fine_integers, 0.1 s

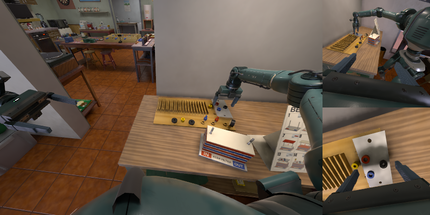R 543 -520 59, 0 0 -100, -33 -94 0, 104. L 416 246 259, -23 -93 -29, -97 25 -2, 110. Base. Camera 111 -18 504, 73 -16 -67, -21 -98 0
54272,-51954,5917,30958,-5295,-9,10373,41610,24576,25877,12033,-15672,9102,11000,0,0,0

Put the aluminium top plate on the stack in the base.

53707,-51898,3951,30958,-5285,-16,10373,41620,24577,25871,12034,-15671,9101,11000,-3,-10,-3
